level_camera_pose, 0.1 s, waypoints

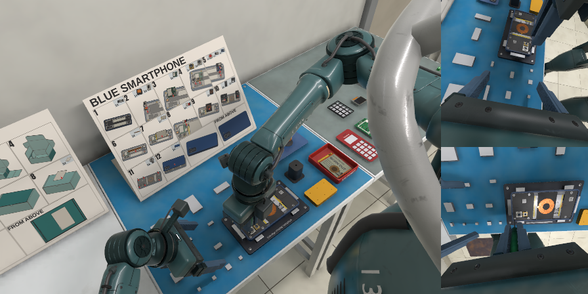R 22 633 338, 0 100 0, 69 1 73, 12. L -77 658 301, 52 76 37, 58 0 -82, 100. Base. Camera 1525, -5 75 66, 100 7 0
R506658334500600500569501573012 L481664325552576537558500418100 B500500500

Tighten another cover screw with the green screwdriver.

R506659334500600500527501596000 L481665325553576537558500419100
